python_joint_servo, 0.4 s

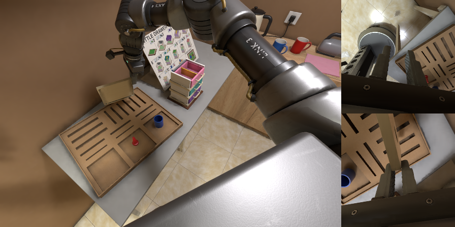R joints 103 7 -120 61 -58 24 56, 684 -106 180, 13 16 -98, 99 5 14, 13. L joints 151 52 -134 125 -78 32 -147, 399 385 347, 0 0 -100, 87 -50 0, 26. Torso joints 822. Base. Camera 119 -30 640, 55 -26 -79, -42 -91 0
right.servo_j([1.800, 0.119, -2.099, 1.058, -1.011, 0.412, 0.981])
right.gripper.move(0.013)
left.servo_j([2.633, 0.905, -2.334, 2.184, -1.353, 0.562, -2.566])
left.gripper.move(0.026)
torso.move(0.822)
base.move(0.000, 0.000, 0.000)

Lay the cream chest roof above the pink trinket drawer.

right.servo_j([1.860, 0.416, -2.025, 1.441, -0.886, 0.126, 0.957])
right.gripper.move(0.007)
